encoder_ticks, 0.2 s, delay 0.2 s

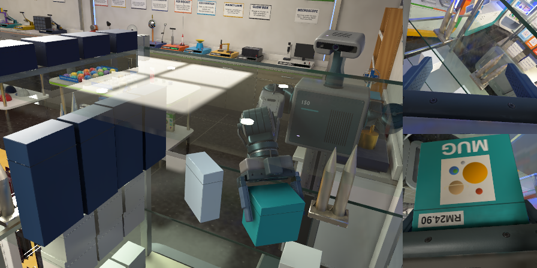R joints 88 -10 29 20 -79 -27, 914 -22 62, 53 43 -73, -64 77 0, 110. L joints 35 103 101 -113 67 65, 504 695 274, 81 47 -36, 59 -69 42, 110. Torso joints 937. Camera 1505 61 486, -84 -38 -40, -43 90 5
3048,1937,2378,2274,1154,1742,110,2451,3219,3192,759,2810,2790,110,937

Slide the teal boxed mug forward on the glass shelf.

3047,1936,2378,2273,1153,1742,84,2450,3220,3192,759,2810,2791,110,937
